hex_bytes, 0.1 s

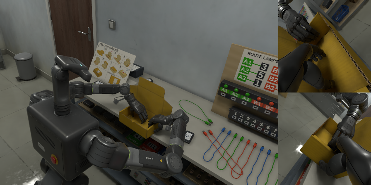R 151 924 1014, -20 97 14, -81 -24 54, 15, tips 17 36 121, 20 66 125, 4 65 125, -12 64 121, -27 65 109. L 53 938 1126, 13 98 12, -74 2 67, 72, tips 15 -2 124, 21 -89 125, 4 -89 125, -13 -90 122, -27 -90 109. Base. Camera 1805, 4 54 84, 100 -7 0

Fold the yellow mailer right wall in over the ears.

8008008007ED8037E3FFF8018267FB7FF7E37FE8057CE7FD7FF7ED8057FB7D3800800800800800800800492800800800800800800800800800800800800800800800800800800
